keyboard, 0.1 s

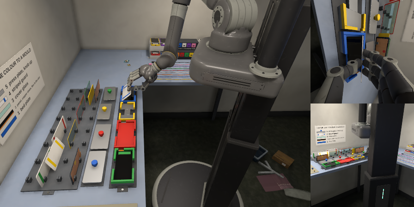R -113 640 1029, -75 66 -5, -66 -75 -3, 0, tips 0 -13 176, 30 9 178, 0 9 179, -30 10 178. Base. Camera 712, 2 59 80, 100 -4 0

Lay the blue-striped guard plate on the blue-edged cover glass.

> d1 f3 l3 z4 thumb 0 -1 0 index 0 2 0 middle 0 1 0 ring 0 2 0
